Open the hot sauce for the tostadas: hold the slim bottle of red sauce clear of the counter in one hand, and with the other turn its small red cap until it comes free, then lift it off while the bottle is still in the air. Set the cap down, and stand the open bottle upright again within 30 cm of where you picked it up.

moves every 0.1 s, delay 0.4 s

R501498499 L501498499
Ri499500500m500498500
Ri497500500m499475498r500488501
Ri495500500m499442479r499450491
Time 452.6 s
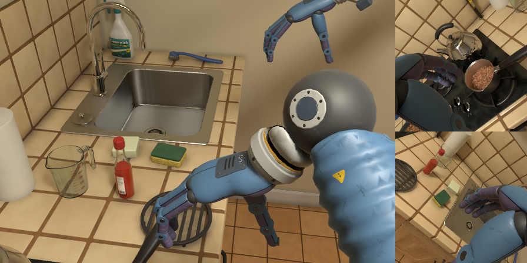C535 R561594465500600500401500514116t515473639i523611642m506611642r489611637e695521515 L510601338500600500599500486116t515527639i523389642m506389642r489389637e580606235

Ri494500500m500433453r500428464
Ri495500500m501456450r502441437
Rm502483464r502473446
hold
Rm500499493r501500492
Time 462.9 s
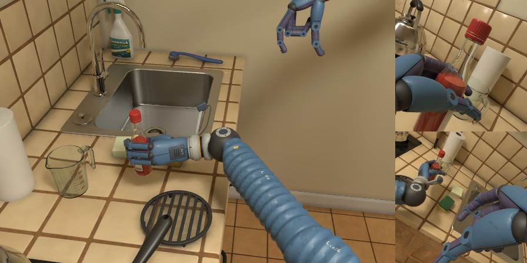C535 R563589467496598479402500519046t515499643i515584642m507535580r491531570e701530523 L463646452422526557562517577014t515472646i523438640m505449640r490442637e575637332

R504494504489503502500 L553486509502504499500e503512497
R503494503488503502500 L552485509502504499500e502507499
R503496502488503502500 L552486508502504499500e502506501
R503497502488503502500 L552486508503504499500i498516496m500509497e503507502
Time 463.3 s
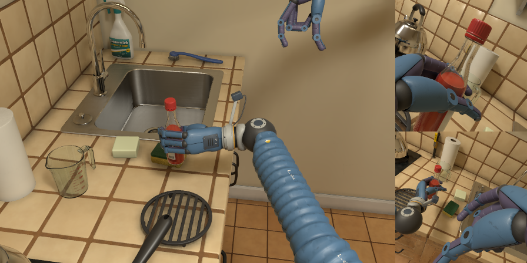C535 R564587470491592462403500524046t515499643i515584642m507535580r491531570e706539530 L485641457426526562567515573014t515472646i523438640m505449640r490442637e574641325

R502498501489502502500 L552484507503504498500e503505504
R502499500489502502500 L552484507503504498500e503505506
R502500499488503502500 L553484507503505498500e504506508
R502501498488503503500 L553484506503504498500e503502509
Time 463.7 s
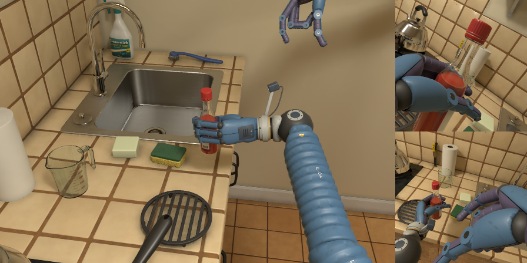C535 R564585471486584447404502528046t515499643i515584642m507535580r491531570e709548535 L507635461430525567571511570014t515472646i523438640m505449640r490442637e575645322

R501502497488503503500 L552482506503504498500e499490509
R501505495489503502500 L552483506503504497500e493472509
R500506494489503502500 L551483506503504497500e491460510
R500507492490503502500 L546484505503504498500e495470511
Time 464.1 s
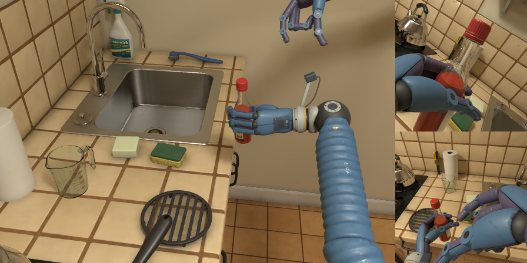C535 R564585471482573434405504531046t515499643i515584642m507535580r491531570e712558539 L529630465435523572575506566015t514472646i522437640m505448641r489442637e576647323

R500507492491502502500 L540486504502503498500e501488514
R500505493493502501500 L530491503501502498500e503499512
R500503495496501501500 L519492501501502499500e503501510
L509495500i499515496e502501506
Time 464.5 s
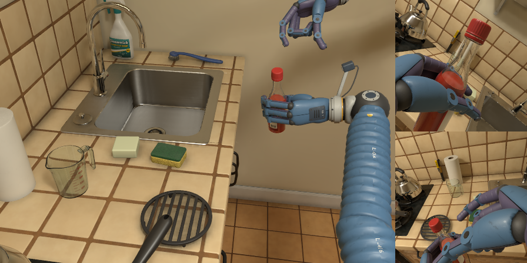C535 R564587469476560424406507534046t515499643i515584642m507535580r491531570e714566542 L551623468440522577579500562015t514472646i522437640m505448641r489442637e573637325

R501499497499500500500 Le501501504
hold
hold
hold
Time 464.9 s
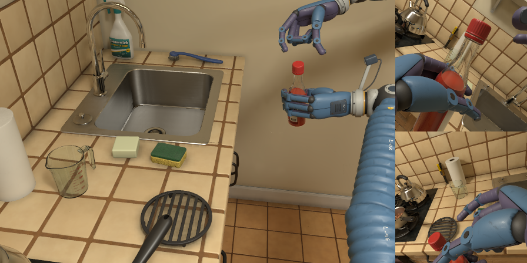C535 R563589466474553420407508536046t515499643i515584642m507535580r491531570e714569543 L562620469443521579581497559015t514472646i522437640m505448641r489442637e573634329

R502498499
R501499497t500503500i500496500
R500501494t499505501i500495500
R499503490501500500500i500495500
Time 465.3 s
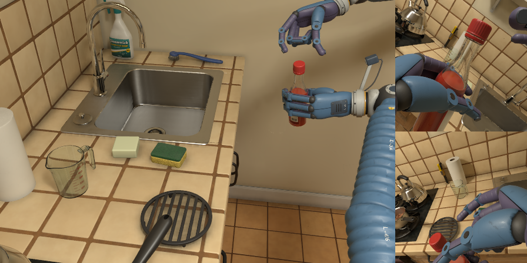C535 R563589466474553419407509536046t515499643i515584642m507535580r491531570e714570543 L562620469443521579581497559015t514472646i523437640m505448641r490442637e573634329

R499505487t499505501i500495500
R498506485t500504500i500495500m500499500
R498507485i500495500 Lt504468495i498514497m500509497r500505499
R498507485t500504500i500495500
